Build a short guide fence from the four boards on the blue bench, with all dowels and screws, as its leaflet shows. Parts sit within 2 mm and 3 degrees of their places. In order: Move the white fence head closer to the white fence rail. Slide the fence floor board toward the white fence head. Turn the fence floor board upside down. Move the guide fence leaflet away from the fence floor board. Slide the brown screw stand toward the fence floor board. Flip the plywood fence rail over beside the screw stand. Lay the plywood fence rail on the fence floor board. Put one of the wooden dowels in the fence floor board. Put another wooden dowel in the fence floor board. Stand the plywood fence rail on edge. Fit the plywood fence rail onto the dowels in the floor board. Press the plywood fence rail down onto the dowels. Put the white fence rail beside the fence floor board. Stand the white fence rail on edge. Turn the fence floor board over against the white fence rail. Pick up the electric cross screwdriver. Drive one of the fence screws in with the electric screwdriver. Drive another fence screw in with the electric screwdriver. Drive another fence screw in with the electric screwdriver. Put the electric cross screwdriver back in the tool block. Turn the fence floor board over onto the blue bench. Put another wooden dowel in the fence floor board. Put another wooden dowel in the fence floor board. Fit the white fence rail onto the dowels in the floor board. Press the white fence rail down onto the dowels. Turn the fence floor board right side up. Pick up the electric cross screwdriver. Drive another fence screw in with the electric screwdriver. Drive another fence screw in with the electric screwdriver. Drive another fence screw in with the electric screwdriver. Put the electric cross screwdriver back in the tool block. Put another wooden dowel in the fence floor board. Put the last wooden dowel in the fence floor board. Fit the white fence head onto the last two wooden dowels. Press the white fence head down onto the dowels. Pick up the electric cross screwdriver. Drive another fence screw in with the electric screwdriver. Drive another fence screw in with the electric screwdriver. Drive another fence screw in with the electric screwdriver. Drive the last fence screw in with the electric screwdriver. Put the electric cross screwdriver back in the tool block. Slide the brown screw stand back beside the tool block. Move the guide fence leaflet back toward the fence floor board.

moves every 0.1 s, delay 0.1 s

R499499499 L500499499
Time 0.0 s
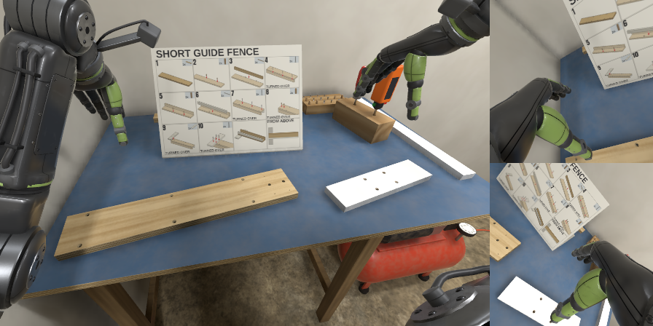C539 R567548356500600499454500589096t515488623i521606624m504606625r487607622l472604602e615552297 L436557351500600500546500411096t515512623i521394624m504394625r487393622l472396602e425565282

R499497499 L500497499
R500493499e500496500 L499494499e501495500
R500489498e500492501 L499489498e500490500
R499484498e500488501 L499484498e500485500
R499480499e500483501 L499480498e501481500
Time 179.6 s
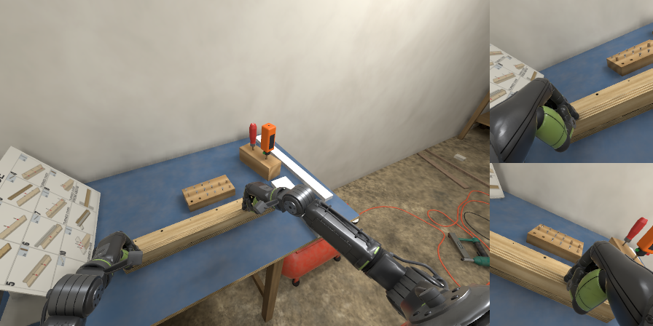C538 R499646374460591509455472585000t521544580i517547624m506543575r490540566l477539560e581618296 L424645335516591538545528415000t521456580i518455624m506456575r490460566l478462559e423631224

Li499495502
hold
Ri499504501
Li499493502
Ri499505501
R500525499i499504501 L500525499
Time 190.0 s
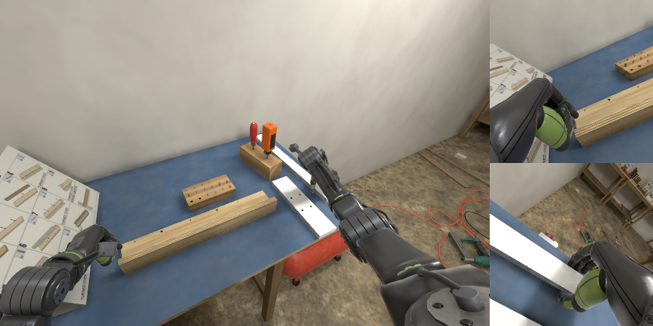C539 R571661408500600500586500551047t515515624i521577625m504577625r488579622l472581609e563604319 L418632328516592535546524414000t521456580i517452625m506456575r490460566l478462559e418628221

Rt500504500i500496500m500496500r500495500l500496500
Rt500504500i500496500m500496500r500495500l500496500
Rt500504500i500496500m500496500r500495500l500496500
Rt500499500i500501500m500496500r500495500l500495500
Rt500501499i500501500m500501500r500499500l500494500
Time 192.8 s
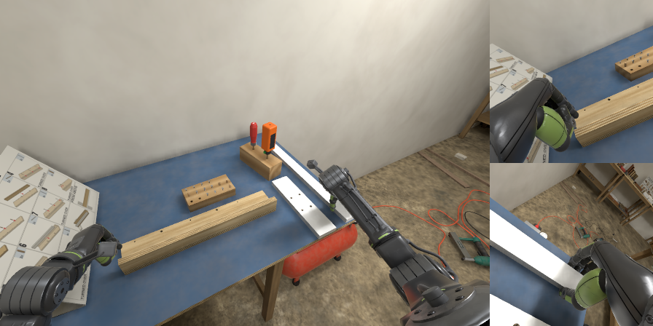C539 R583660383500600500586500551033t516523624i521571625m504571625r488570622l472567609e584613298 L418632328516592535545524414000t521456580i517452625m506456575r490460566l478462559e417628222

R515499468
R515499467
R515499467499499500500e521496472
R514499469e520494473
R511499475
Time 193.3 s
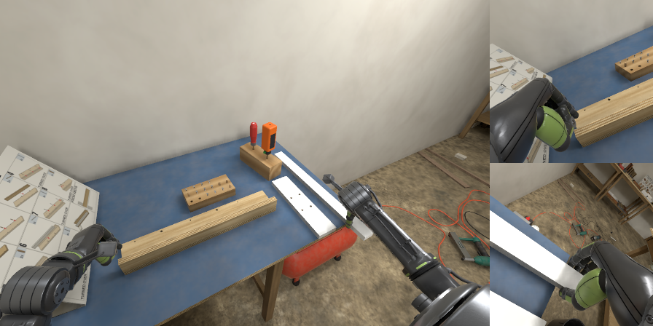C539 R591660366500600500586500551033t515523624i521571625m504571625r488571622l472567609e596613283 L418632329516592535545524414000t521456580i517452625m506456575r490460566l478462559e417628222

R508499482
R504499490
hold
hold
hold
hold
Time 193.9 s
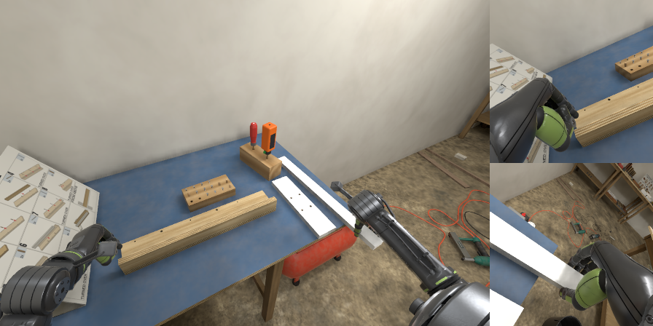C539 R594660360500600500586500551033t515523624i521571625m504571625r488571622l472567609e600612275 L418632329516592535546524414000t521456580i517452625m506456575r490460566l478462559e417628222

hold
R500500499
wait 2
Rt502546480i499474491m501485495r501492498
Rt499517496i500491498m500495499r500497500
Rt500499500i500501500m500501500r500501500l500501500
Rt500497500i500503500m499503500r500503500l500504500
Rt500496499i500505500m500505500r500505500l500506500
Rt500484499i500517500m500517500r500512500l499519500
Rm500515500r500513500l501515500
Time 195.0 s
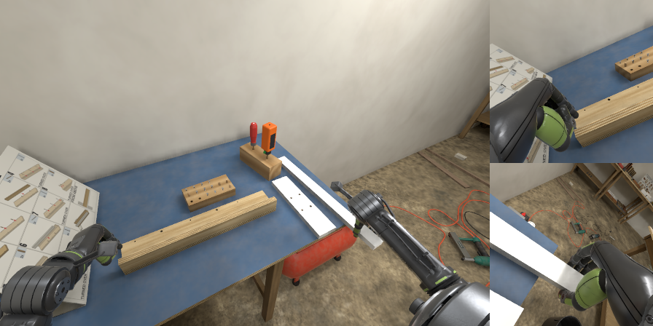C539 R594660360500600499586500551039t515519624i521573625m504573625r488573622l472569609e600612275 L418632329516592535545524414000t521456580i517452625m506456575r490460566l478462559e417628222

Rt500490500i500508499m500508499r500509499
Rt500499501l501504499
Ri500497500m500498500
R499498499t500502500
R498494502
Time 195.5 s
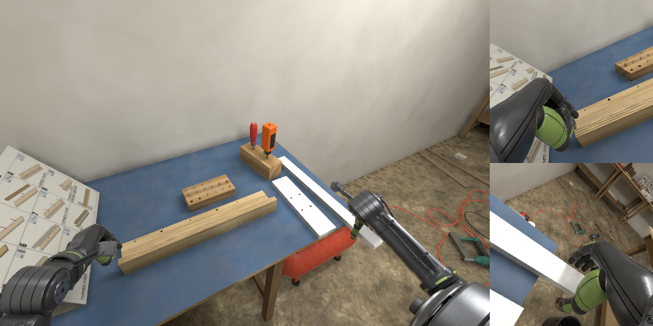C539 R594660360500600499586500551064t515507624i521586625m504586625r488586621l472587609e600612275 L418632329516592535546524414000t521456580i517452625m506456575r490460566l478462559e417628222

R496490506t500501500
R494486511
R491486516
R484489527
R477494538501501500500
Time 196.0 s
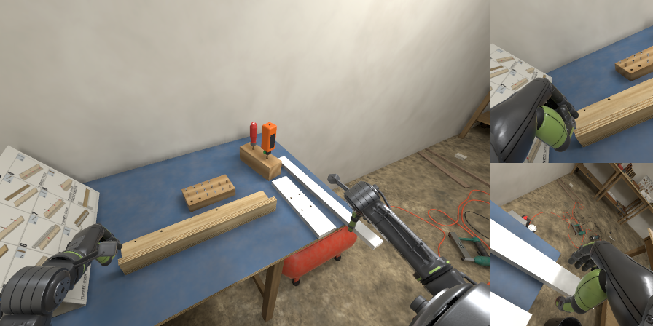C539 R592656365500600499586500551062t515508624i521585625m504586625r488586621l472587609e598612281 L418632329516592535546524414000t521456580i517452625m506456575r490460566l478462559e417628222

R474496544
R474497544
R474497544
R474498542
R478499537
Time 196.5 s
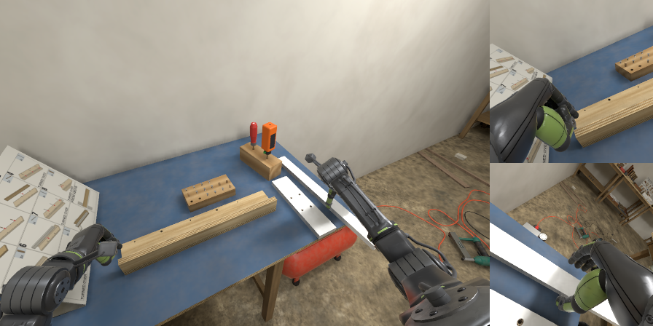C539 R578655388500600499586500551062t515508625i521585625m504586625r488586621l472587609e582611302 L418632329516592535546524414000t521456580i517452625m506456575r490460566l478462559e418628222

R483501529
R489503519501501500500
R494503510
R497501504
hold
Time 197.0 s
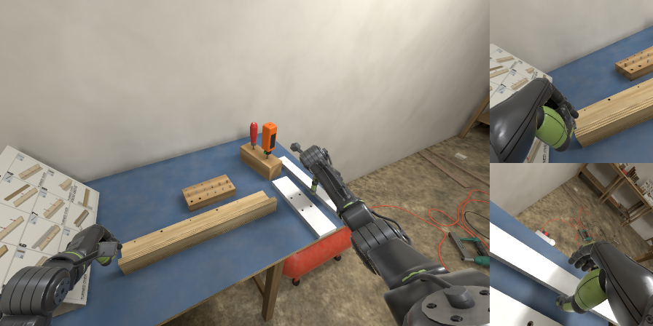C539 R570656402500600500587500550062t515508625i521585625m504586625r488586621l472587609e568607314 L418632328516592535546524414000t521456580i517452625m506456575r490460566l478462559e418628221

hold
hold
R500501498
R500504498
R500505498
R500505498500499500500
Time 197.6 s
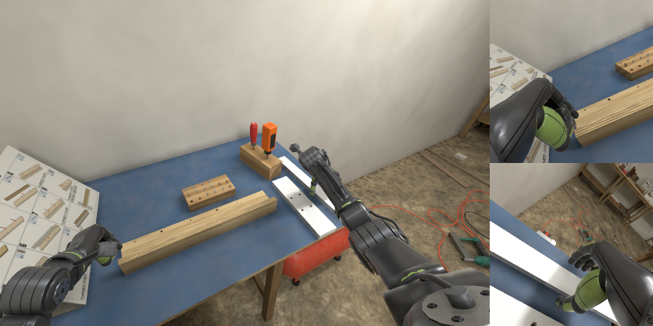C539 R570657402500600500587500550062t515508625i521585625m504586625r488586621l472587609e567607315 L418632328516592535546524414000t521456580i517452625m506456575r490460566l478462559e418628221

R500505497
R499504497
R499502498
hold
R500498499
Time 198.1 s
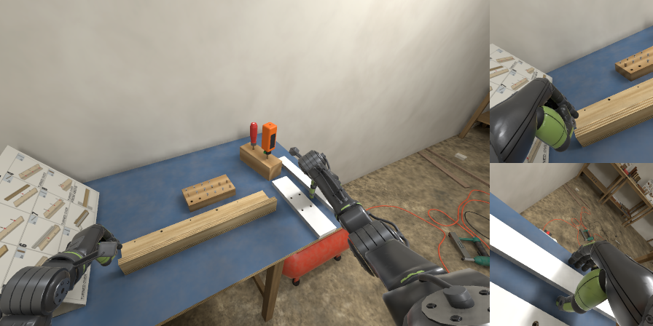C539 R570661402500600500586500551062t515508625i521585625m504586625r488586621l472587609e567608314 L418632328516592535546524414000t521456580i517452625m506456575r490460566l478462559e418628222

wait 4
R500497498
hold
R500498499
hold
hold
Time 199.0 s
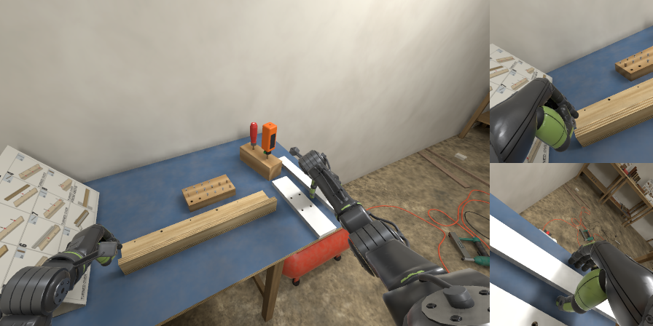C539 R570660402500600500586500551062t515508625i521585625m504586625r488586621l472587609e567608314 L418632328516592535545524414000t521456580i517452625m506456575r490460566l478462559e418628222

Rt500504500i500495500m500495500r500495500l500494500
hold
Rt500504500i500495500m500495500r500495500l500495500
Rt500504500i500495500m500495500r500495500l500495500
Rt500504500i500495500m500495500r500495500l500494500
Rt500504500i500495500m500495500r500495500
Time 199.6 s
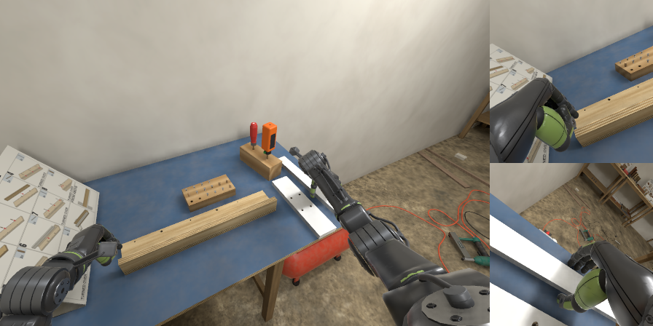C539 R570660402500600500586500551052t515512625i521579625m504580625r488580621l472581609e567608314 L418632328516592535546524414000t521456580i517452625m506456575r490460566l478462559e418628222

Rt500504500i500495500m500495500r500495500l500495500
Rt500504500i500495500m500495500r500495500l500495500
Rt500505500i500495500m500495500r500496500l500495500
Rt500505500i500495500m500495500r500496500l500495500
Rt500500499i500497500m500495500r500496500l500495500
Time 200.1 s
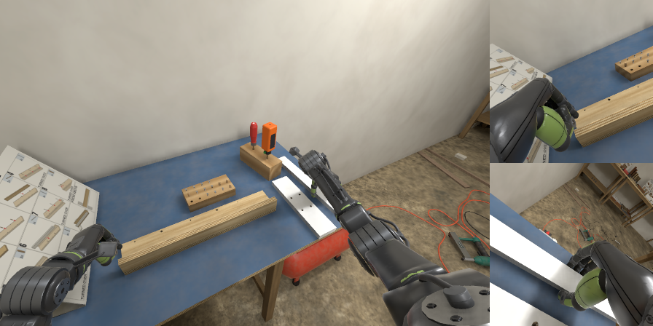C539 R570660402500600500586500551039t515518625i521571626m504572625r488572621l472572609e567608314 L418632328516592535546524414000t521456580i517452625m506456575r490460566l478462559e418628222

Rt501512498i499494499m500497499r500494500
Rt503536488i499482494m500492496
Rt506555473i499472489m501486494r500494498
Rt508558467i499469486m501484493r500491497
Rt508557467i498467485m501482493l500498500
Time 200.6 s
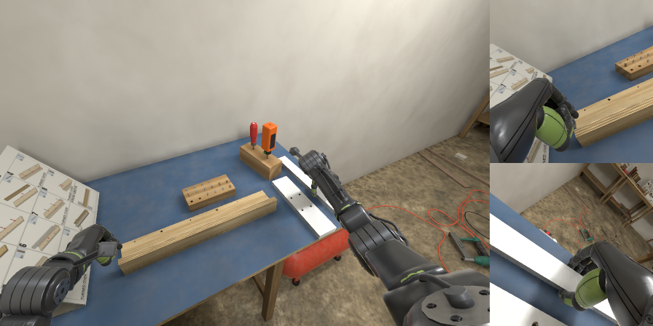C539 R570660402500600500586500551034t515520624i521569625m504569625r488569622l472567609e567608314 L418632328516592535546524414000t521456580i517452625m506456575r490460566l478462559e418628221

Rt507557467i498466485r501491498
hold
hold
R500495498
R501490497e505497501
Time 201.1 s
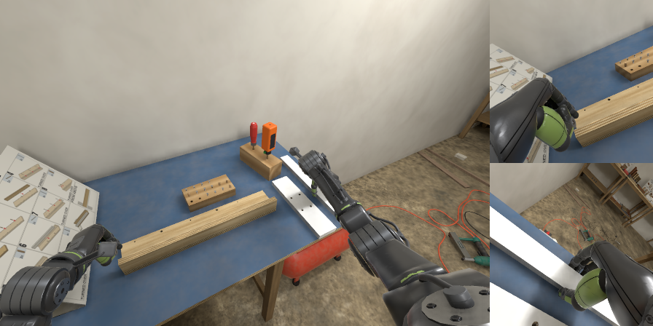C539 R570660402500600500586500551033t517522624i519570625m504569625r488568622l472565609e567608314 L418632328516592535546524414000t521456580i517452625m506456575r490460566l478462559e418628221

R504480490e514499495
R507473479e523502487
R511470467501499500500
R513471458501498500500
R511476451500496500500t503556467i501465485r501492498
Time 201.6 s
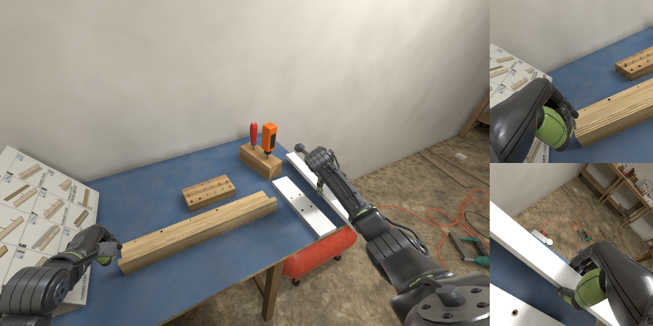C539 R573651394500600501586499551033t518522624i518570625m504569625r488567621l472565609e577609308 L418632328516592535545524414000t521456580i517452625m506456575r490460566l478462559e418628221

R505481451499495500500
R492485460499490500500
R480489471499484500500
R472491477499481500500
R468492479499481500500e509498491
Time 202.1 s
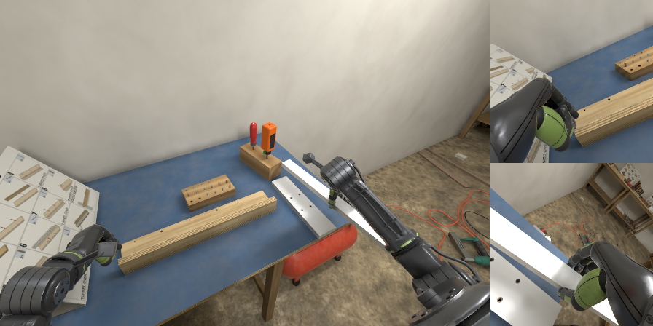C539 R572642373500600501577499564033t517522624i523569625m505569625r488568622l472565609e592611292 L418632329516592535545524414000t521456580i517452625m506456575r490460566l478462559e417628222

R466493480500481500500e507498494
R465494480500481500500e504500495
R463496480500481500500e500501497
R462497480499481500500e499501498
R462498481499481500500e497502500
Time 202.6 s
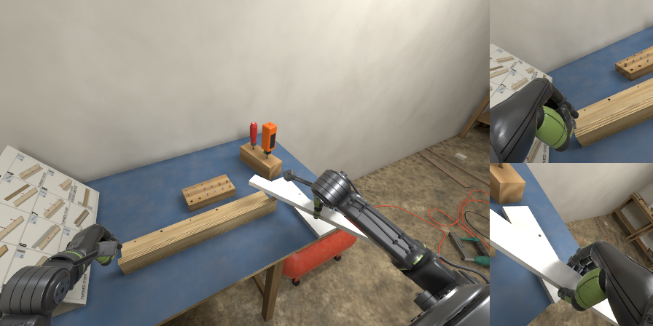C539 R554639362500600501549499587033t517522624i523569625m505569625r488568622l472565609e595611288 L418632329516592535545524414000t521456580i517452625m506456575r490460566l478462559e417628222

R462498481500482500500t503557467i497466485r500490496e497503501
R462498481500482500500
R462497481500481501500
R461498481500481501500
R460500480500482500500r501491497
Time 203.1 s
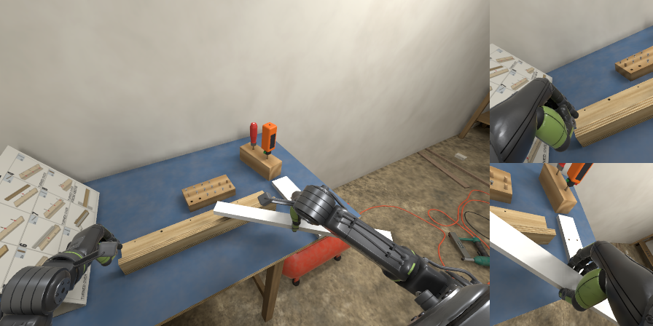C539 R534639352500600501516499599033t515522624i521569625m504569625r487569621l472565609e593612289 L418632329516592535546524414000t521456580i517452625m506456575r490460566l478462559e418628222

R457502478500482500500
R453504477500482500500
R451505476500482500500
R451505476500482500500
R452506476500482500500e475510507
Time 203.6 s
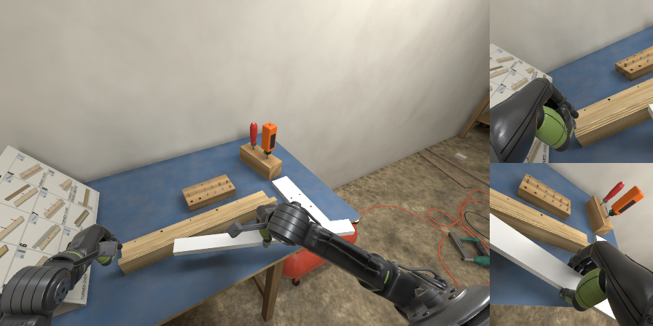C539 R510641341500600501482499598033t514522624i521569625m504570625r488569621l472565609e583618292 L418632329516592535546524414000t521456580i517452625m506456575r490460566l478462559e418628222

R454507477500483501500e475508507
R462512481500487501500
R472517485499491500500
R481520489499494500500
R487521493500496501500
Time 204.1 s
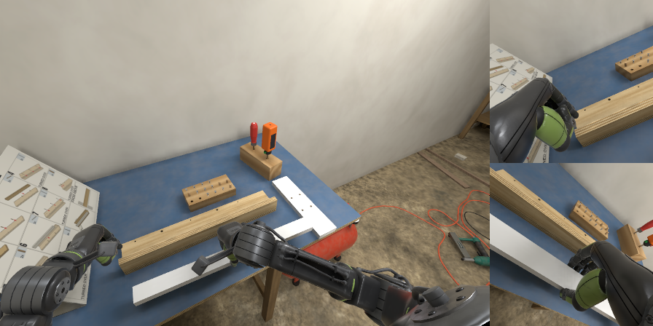C539 R488647330500600500456500590033t514522624i521569625m504570625r488570621l472565609e571623294 L418632329516592535546524414000t521456580i517452625m506456575r490460566l478462559e418628222

R491518494500497501500
R494512496
R497506497
Rt507556468
hold
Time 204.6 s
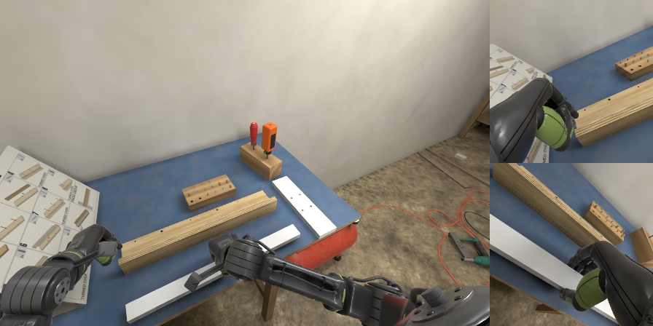C539 R483656328499600500452500588033t514522624i521569625m504570625r488570621l472565609e569625291 L418632329516592535546524414000t521456580i517452625m506456575r490460566l478462559e418628222

hold
hold
hold
R501498500
hold
R500499500
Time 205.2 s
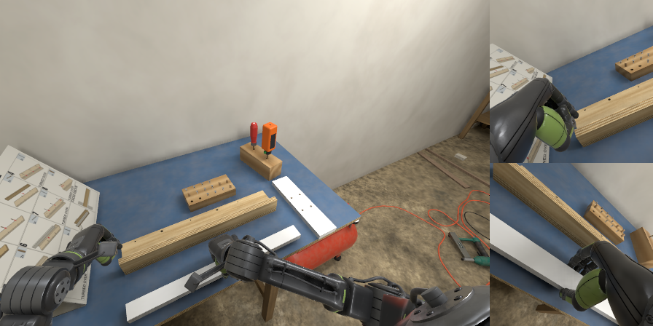C539 R483656328499600500452500588033t515522624i521569625m504570625r488569621l472565609e569625291 L418632329516592535546524414000t521456580i517452625m506456575r490460566l478462559e418628222

hold
hold
R500502499
R500506499500500501500
R501506499
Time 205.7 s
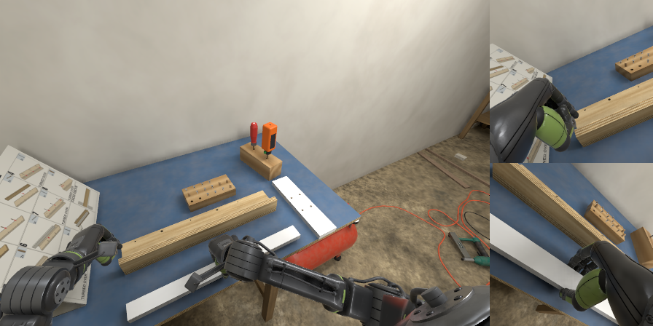C539 R483658328499600500452500588033t515522624i521569625m504570625r488569621l472565609e569625290 L418632329516592535546524414000t521456580i517452625m506456575r490460566l478462559e418628222

R501504500500500501500
hold
R500500499t504547479i499474490m500486495r500493498
Rt501517496i500491498m500495499r500497499
Rt500499500i500501500m500501500r500501500l500501500
Rt500497500i500503500m501503500r500503500l500504500
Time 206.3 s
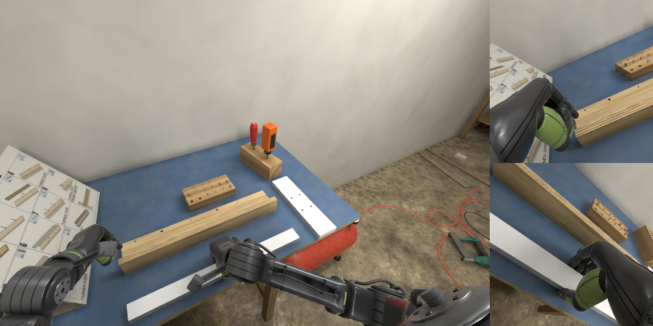C539 R483659328498600499452499588034t515521624i521570625m504570625r487570621l472565609e570625290 L418632329516592535546524414000t521456580i517452625m506456575r490460566l478462559e418628222

Rt500496500i500505500m500505500r500505500l500506500
Rt500487499i500514499m500515499r500514500l499517500
Rt500490500i500512500m500512500r500510500l500515500
Rt500495500i500505500m500505500r500506500l501511500
R500498499t500501500
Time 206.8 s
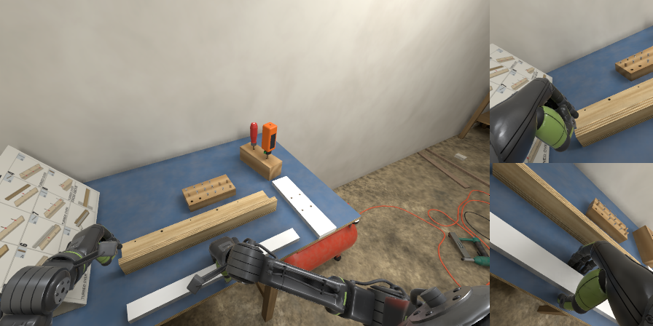C539 R483660328498600499452499588053t515513624i521580625m504580625r487579622l471577610e570625289 L418632329516592535546524414000t521456580i517452625m506456575r490460566l478462559e418628222

R500490499t500503500
R500480499
R500466499
R500459499
R501472499e494495513
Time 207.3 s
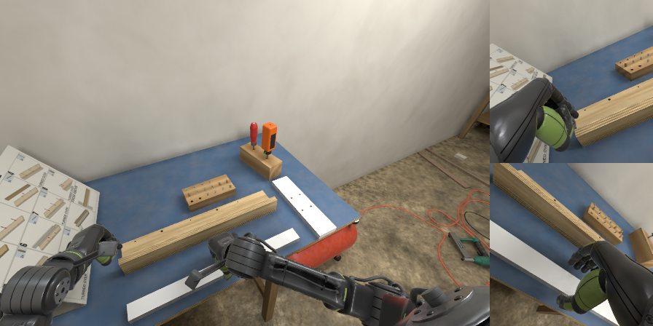C539 R483652328497600499452499588055t515512624i521581625m504581625r487582622l473584609e568625292 L418632329516592535546524414000t521456580i517452625m506456575r490460566l478462559e418628222

R501490499
hold
hold
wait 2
R499499499
hold
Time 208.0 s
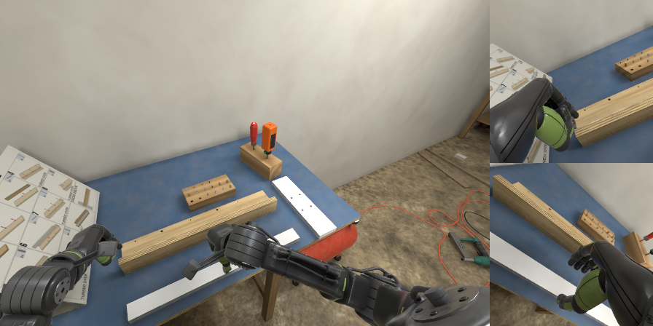C539 R483645328498600499452499588055t515512624i521581625m504581625r487582622l473584609e567623295 L418632329516592535546524414000t521456580i517452625m506456575r490460566l478462559e418628222

hold
hold
Re496505493
R500499499e489513480
Re483517471
Re480517468
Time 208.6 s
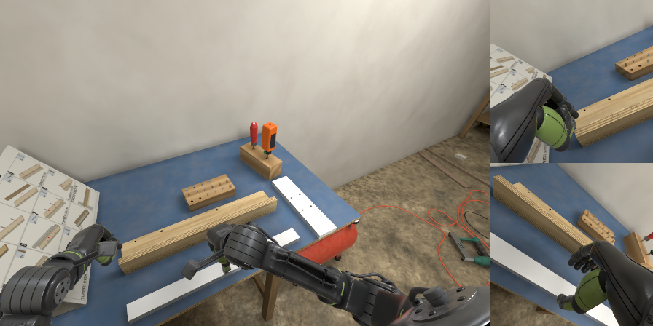C539 R483644328498600499452499588055t515512624i521581625m504581625r487582622l473584609e565626291 L418632329516592535546524414000t521456580i517452625m506456575r490460566l478462559e418628222

Re477515467
R500499499e475513467
Re473511468
Re480507477
hold
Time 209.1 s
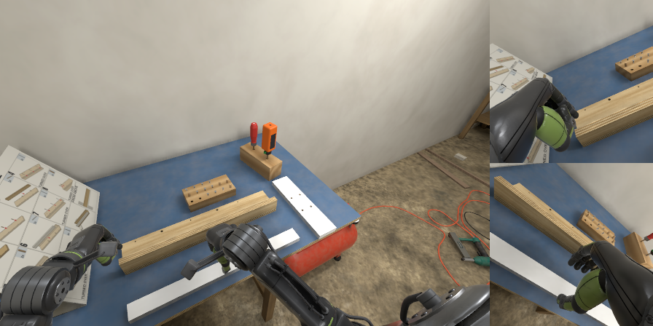C539 R483645328498600499452500588055t515512624i521581625m504581625r487582622l473584609e552634273 L418632329516592535546524414000t521456580i517452625m506456575r490460566l478462559e418628222

hold
hold
B498499503
B490493516
B480485534
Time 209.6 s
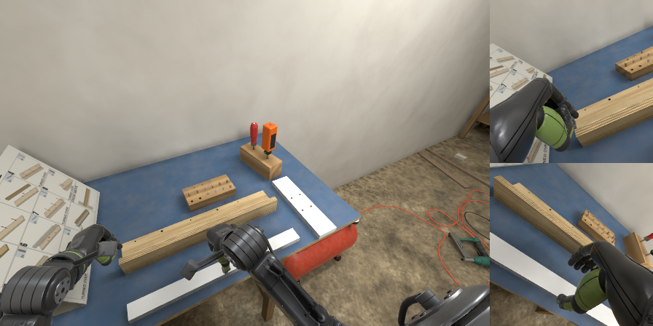C539 R483645328498600499452500588055t515512624i521581625m504581625r487582622l473584609e551635271 L418632329517592535546524414000t521456580i517452625m506456575r490460566l478462559e418628222

B472478548
R506498497 B469476551
B473480544
B484488527
hold
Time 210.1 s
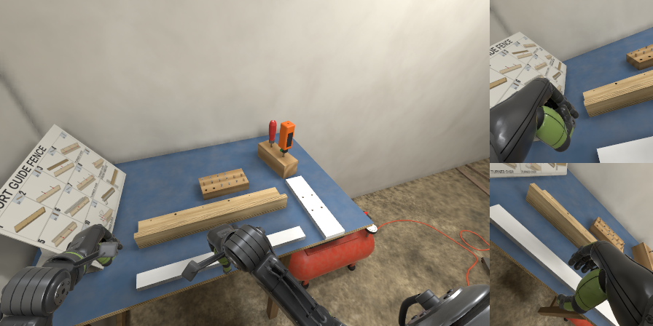C539 R483644328497600500452499588055t515512624i521581625m504581625r487582622l473584609e549635272 L418632329516592535545525414000t521456580i517452625m506456575r490460566l478462559e417628223

hold
hold
hold
hold
hold
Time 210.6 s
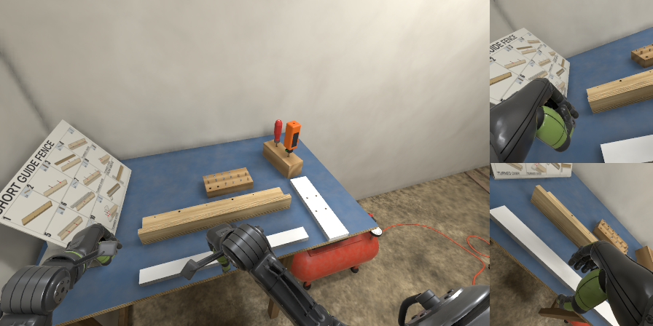C539 R483645328498600499452500588055t515512624i521581625m504581625r487582622l473584609e552634270 L418633329517592535546524414000t521456580i517452625m506456575r490460566l478462559e419628221

hold
hold
hold
hold
Rt503502501i500503500
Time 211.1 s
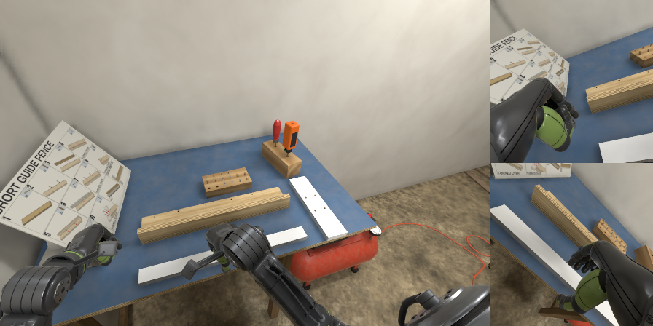C539 R483645328498600499452500588055t515512624i521581625m504581625r487582622l473584609e551635271 L418632329517592535546524414000t521456580i517452625m506456575r490460566l478462559e418628222

Rt528517499i501515499m500510501r500503500l500501500
Rt550539488i503537491m499532500r499520500l498507498
Rt551561470i505552477m500554490r497542492l494516494
Rt524570456m500558478r496548484l490531483
Rt493559459i503522484m501540477r497537482l490529481
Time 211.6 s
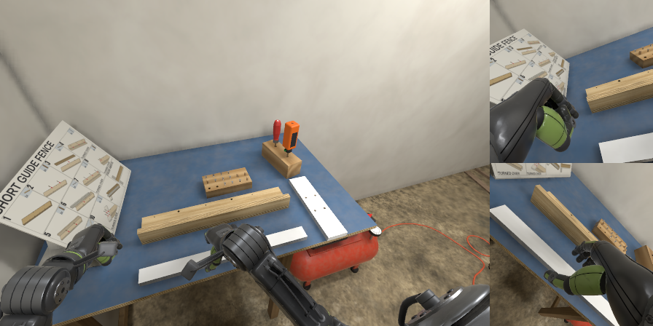C539 R483645328498600499452500588055t563545615i523616618m504612626r486602622l470590608e551635271 L418632329517592535546524414000t521456580i517452625m506456575r490460566l478462559e418628222

Rt483535475i501509492r498519487l494521484
Rt492510492i500503498m500501499r499510492l498507493
Rt498495505i494484514m499480515r499499500l499502497
Rt495480513i491450527m499433520r501464517l501484510
Rt483467513i491420523m501402488r505415505l509443512
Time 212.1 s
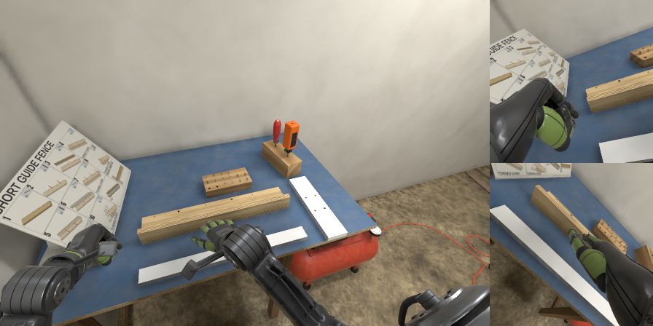C539 R483645328498600499452500588027t560600577i525637604m504646609r483641602l461620589e551635271 L418632329516592535546524414000t521456580i517452625m506456575r490460566l478462559e418628222

Rt470457503i497429510m502417460r507407465l515423486
Rt469461493i500456499m503457455r506439449l513438463
Rt478473493i501483497m501490476r503480461l510473460
Rt490488496i500496499m500497493
Rt496497497m500500494r500500495l501500493
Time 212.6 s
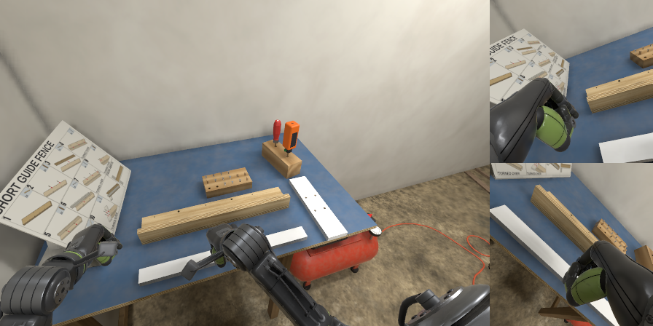C539 R483645328498600499452500588000t529552585i517554626m506544582r490541575l476540572e551635271 L418632329517592535546524414000t521456580i517452625m506456575r490460566l478462559e418628222

R503494500t498498498i500496499e503499507 L501501498
R507482502e508495520 L501505495501502500500
R517475506501500502500r500500499e514494520 L502507492502503500500
R532479511502501504500e526495507 L502508492502503500500
R543487514503502507500 L502509492502503500500
